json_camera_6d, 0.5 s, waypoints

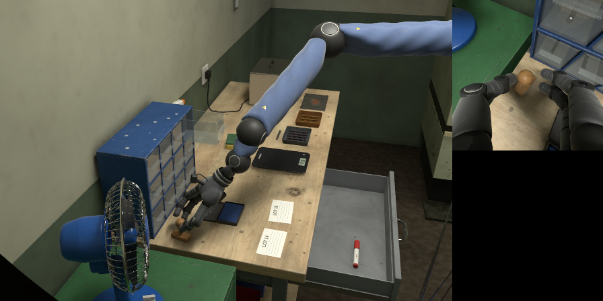R -135 220 1404, -65 72 25, -18 -47 87, 46, tips 0 -34 176, 15 35 178, -15 35 178. Camera 1835, -1 -88 -48
{"arm": {"position": [-0.135, 0.220, 1.404], "rotation": [-0.737, -0.518, -0.434, -0.181, -0.467, 0.866], "gripper": 0.046, "thumb": [0.000, -0.034, 0.176], "index": [0.015, 0.035, 0.178], "middle": [-0.015, 0.035, 0.178]}}

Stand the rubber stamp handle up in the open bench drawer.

{"arm": {"position": [-0.139, 0.225, 1.405], "rotation": [-0.734, -0.521, -0.435, -0.181, -0.467, 0.865], "gripper": 0.031, "thumb": [0.000, -0.026, 0.176], "index": [0.015, 0.027, 0.178], "middle": [-0.015, 0.027, 0.178]}}
